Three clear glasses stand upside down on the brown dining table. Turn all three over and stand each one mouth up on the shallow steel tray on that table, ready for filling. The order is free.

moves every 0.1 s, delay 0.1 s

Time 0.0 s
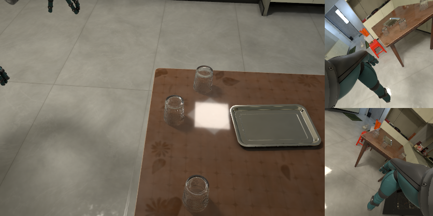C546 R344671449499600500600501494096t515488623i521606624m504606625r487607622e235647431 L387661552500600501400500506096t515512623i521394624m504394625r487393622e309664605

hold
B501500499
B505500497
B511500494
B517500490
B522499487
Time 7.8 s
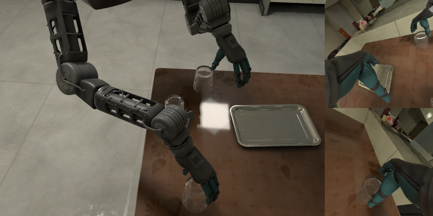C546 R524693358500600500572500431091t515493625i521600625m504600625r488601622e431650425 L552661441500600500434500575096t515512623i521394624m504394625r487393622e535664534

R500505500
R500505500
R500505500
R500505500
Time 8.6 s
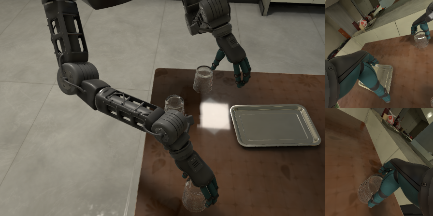C546 R524698358500600500572500431091t515493625i521600625m504600625r488601622e432651425 L552661441500600500434500575096t515512623i521394624m504394625r487393622e535664534

R500506500
R500506500
R500505500
R500505500
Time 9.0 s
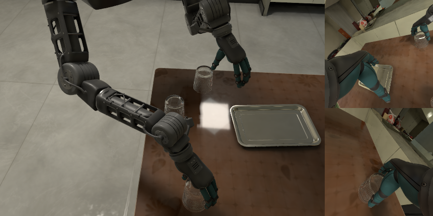C546 R524700358500600500572500431091t515493625i521600625m504600625r488601622e432651426 L552661441500600500434500575096t515512623i521394624m504394625r487393622e535664534

R500505500
R500506500
R500506500
R500505500
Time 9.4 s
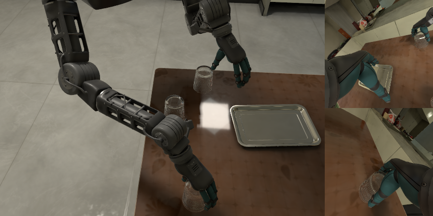C546 R524703358500600500572500431091t515493625i521600625m504600625r488601622e432651426 L552661441500600500434500575096t515512623i521394624m504394625r487393622e535664534

hold
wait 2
Rt500504500i500495500m500496500r500495500 Lt500499500i500501500m500501500r500501500
hold
Ri500495500m500495500r500495500
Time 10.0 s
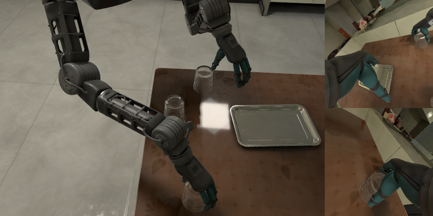C546 R524703358500600500572500431086t515496625i521596625m504598625r488598622e432651426 L552661441500600500434500575096t515511623i521395624m504394625r487394622e535664534

Rt500503500i500495500m500495500r500495500
Rt500504500i500495500m500495500r500495500
Ri500495500m500495500r500495500
Rt500498500i500495500m500495500r500495500
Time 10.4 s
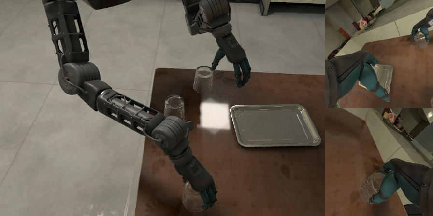C546 R524703358500600500572500431076t515499625i521590625m504592625r488592622e432651426 L552661441500600500434500575096t515511623i521395624m504395625r487394622e535664534

Ri500495500m500495500r500495500
Ri500495500m500495500r500495500
Ri500495500m500495500r500495500
Rt500499500i500499500m500495500r500495500
Ri500501500m500495500r500495500
